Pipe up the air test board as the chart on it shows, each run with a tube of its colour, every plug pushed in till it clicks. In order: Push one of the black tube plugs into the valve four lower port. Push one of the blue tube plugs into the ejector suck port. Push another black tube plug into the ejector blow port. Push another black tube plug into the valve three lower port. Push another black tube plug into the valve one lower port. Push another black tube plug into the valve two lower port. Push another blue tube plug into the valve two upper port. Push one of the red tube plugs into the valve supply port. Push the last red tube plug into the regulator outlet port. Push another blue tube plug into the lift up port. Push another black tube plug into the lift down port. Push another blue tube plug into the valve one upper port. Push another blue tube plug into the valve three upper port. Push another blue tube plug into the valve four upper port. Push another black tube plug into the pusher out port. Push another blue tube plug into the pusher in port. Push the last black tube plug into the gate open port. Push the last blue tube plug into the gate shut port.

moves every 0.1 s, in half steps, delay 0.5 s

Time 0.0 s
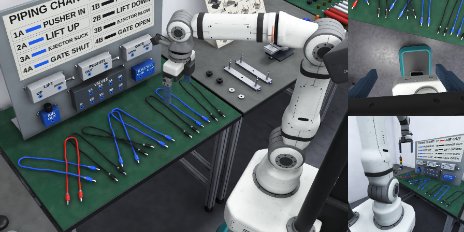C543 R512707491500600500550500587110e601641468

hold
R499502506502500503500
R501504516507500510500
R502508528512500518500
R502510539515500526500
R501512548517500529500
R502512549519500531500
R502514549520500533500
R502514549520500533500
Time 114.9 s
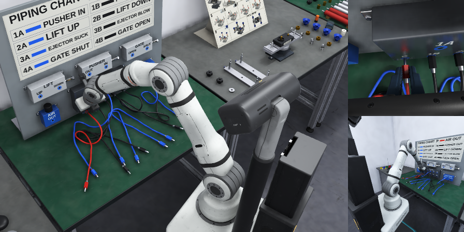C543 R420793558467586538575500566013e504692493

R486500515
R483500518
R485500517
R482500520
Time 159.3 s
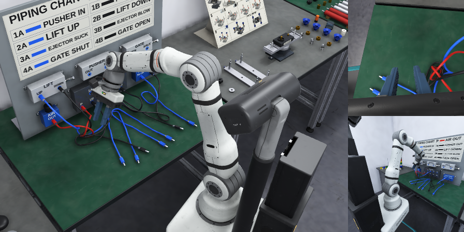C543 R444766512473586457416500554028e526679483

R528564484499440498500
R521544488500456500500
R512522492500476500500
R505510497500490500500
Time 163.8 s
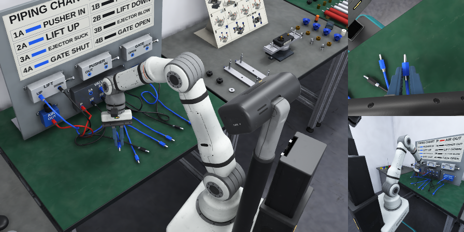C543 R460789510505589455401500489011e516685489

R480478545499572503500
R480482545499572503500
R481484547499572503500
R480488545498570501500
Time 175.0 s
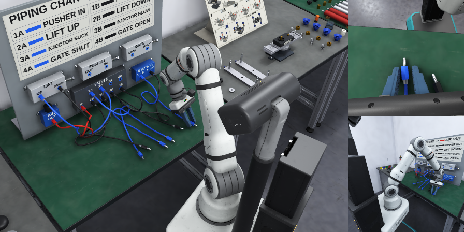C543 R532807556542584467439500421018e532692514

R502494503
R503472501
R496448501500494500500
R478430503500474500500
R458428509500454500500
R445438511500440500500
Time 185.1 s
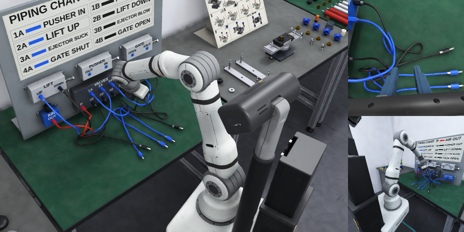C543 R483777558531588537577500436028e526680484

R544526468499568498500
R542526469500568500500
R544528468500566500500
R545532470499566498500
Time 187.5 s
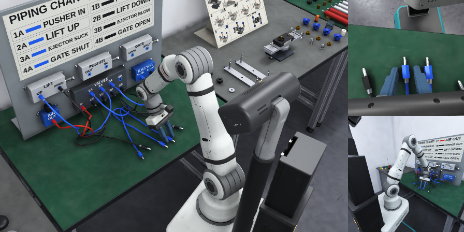C543 R509807533539588471441500420028e523687501

hold
hold
hold
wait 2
R501496502
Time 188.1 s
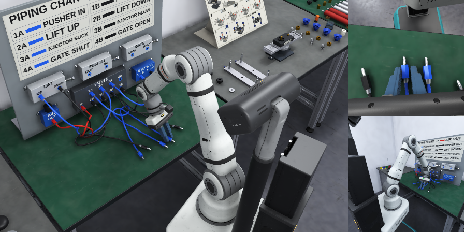C543 R508807533539587471441500420014e523687501

R501474502
R499450503500496500500
R491430511500476500500
R478428525500456500500
R470438535500440500500
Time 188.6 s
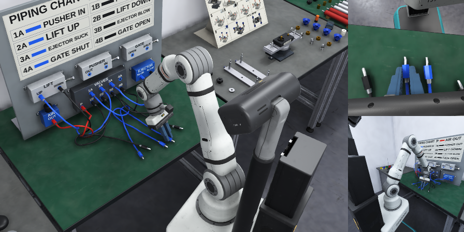C543 R508807533539587471441500420012e523687501

R470452537499434498500
R470462537501434497500
R468464538502434499500
R468466538500434500500
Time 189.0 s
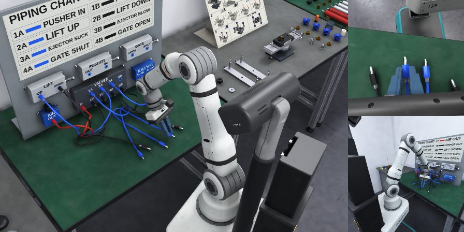C543 R508798534540588474446500416012e526684496

R466470540500432500500
R466474540500434500500
R468476538500434500500
R468478538500434500500
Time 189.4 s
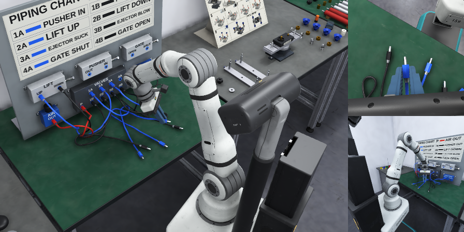C543 R502787542548587494488500401012e525682491

R467482537501432502500
R467484537501432502500
R468486538500434500500
R466490540502434499500
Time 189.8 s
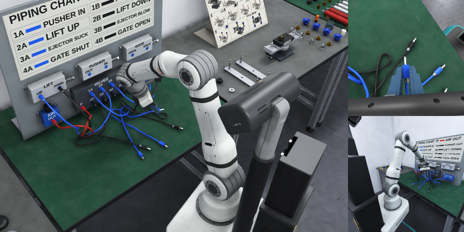C543 R495781550546587517535500406012e525681486

R465494538501434502500
R466496535501432502500
R467498537500432500500
R465500538500432500500
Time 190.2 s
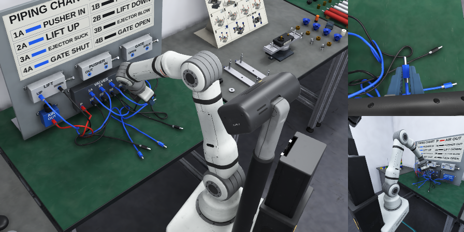C543 R488777557533587536574500433012e528679483

R465502538500434500500
R464504539501434502500
R461506543501434502500
R458510548502434499500
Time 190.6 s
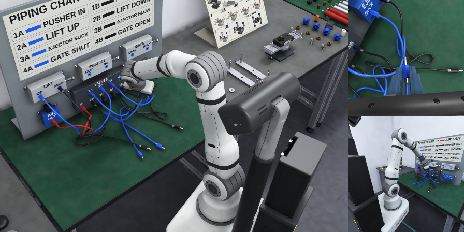C543 R481776565512587547597500475012e531678482

R454516553502438499500
R456522549500450500500
R465520541500464500500
R479512522500480500500
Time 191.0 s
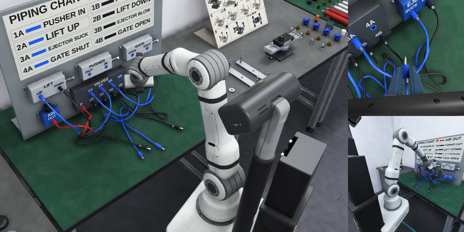C543 R473776573489587548598500522012e532678485

R491504508
R500500500501498502500
hold
hold
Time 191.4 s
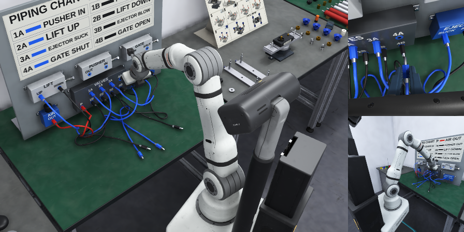C543 R464779583471587540580500560012e529682495

R499498498
R497498502499500498500
R494498506
R493500507499500498500
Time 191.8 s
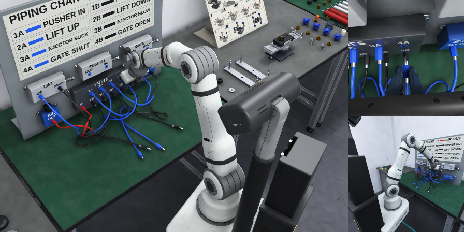C543 R461781586467587537575500566012e527684498

R493498507
R493498507499500498500
R492498510
R492498510
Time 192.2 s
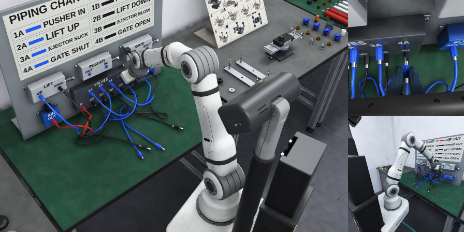C543 R461781586467587537575500567012e527684498

R494500509
R493500507
R491500508
R491498508
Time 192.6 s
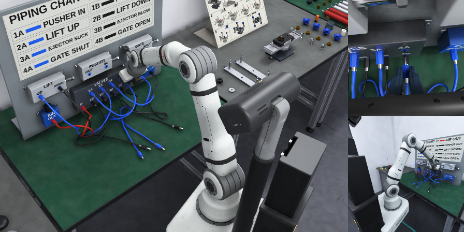C543 R460780588468587536575500567012e526686500

R492500510
R491500511
R488500511
R488500511
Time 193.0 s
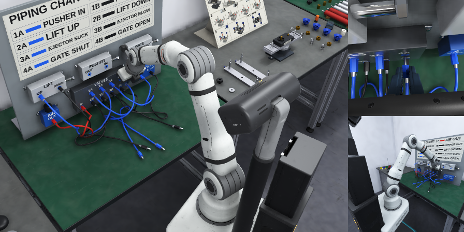C543 R458780590468588536575500567012e524687501

R490500509
R486500512
R486500515
R482502517
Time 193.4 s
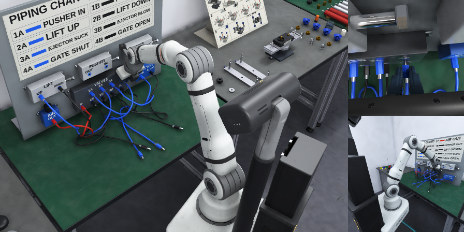C543 R457780591468588536575500566012e523688503

R484502516
R482500517
R479502522
R497502502501500502500
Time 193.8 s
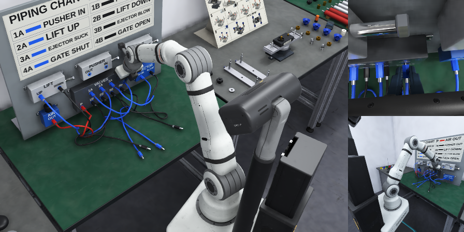C543 R456780592469588535575500566012e522689504

R497502502504500502500
hold
hold
hold
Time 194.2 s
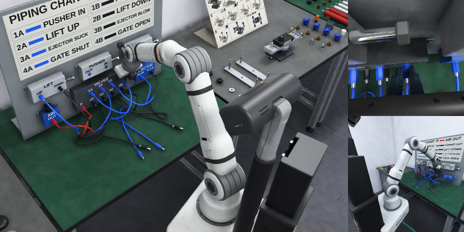C543 R455780593469589535575500566012e521690505

hold
R495500503502500503500
hold
hold
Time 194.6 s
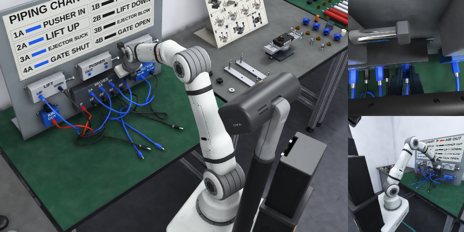C543 R455780593469588535575500566011e522689505

hold
hold
R500500500500500500500
hold
hold
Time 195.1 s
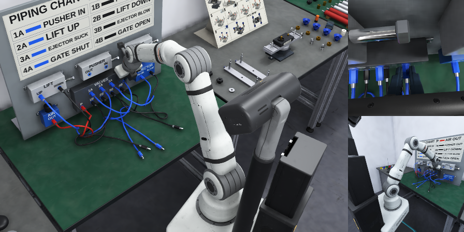C543 R455780593469588536575500566011e522689504

hold
R500500500500500500517
hold
hold
hold
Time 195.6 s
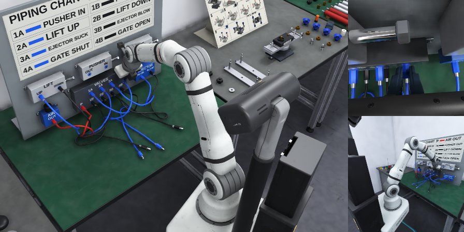C543 R455780593469588536575500566011e522689504

R500500500
hold
R502492496501500502500
R512472485
R525456466501508502500
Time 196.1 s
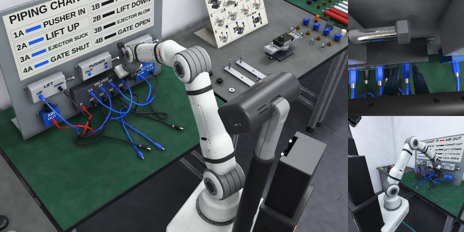C543 R455780593469588535575500566027e522689504

R538452443501528502500
R544462426500548500500
R542482426502560499500
R536498432502566499500
R530508434500568500500
